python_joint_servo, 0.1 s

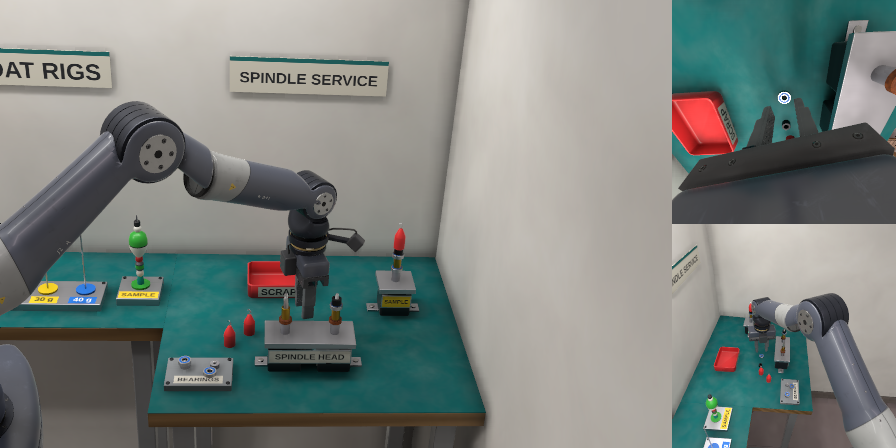R joints -15 63 50 0 68 18, 646 160 55, -1 0 -100, -5 -100 0, 31. Torso joints 490. Base. Camera 186 -1042 921, 34 81 -48, 93 -36 6
arm.servo_j([-0.265, 1.098, 0.872, 0.003, 1.181, 0.311])
arm.gripper.move(0.031)
torso.move(0.490)
base.move(0.000, 0.000, 0.000)

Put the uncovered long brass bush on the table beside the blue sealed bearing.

arm.servo_j([-0.257, 1.015, 0.873, 0.002, 1.265, 0.303])
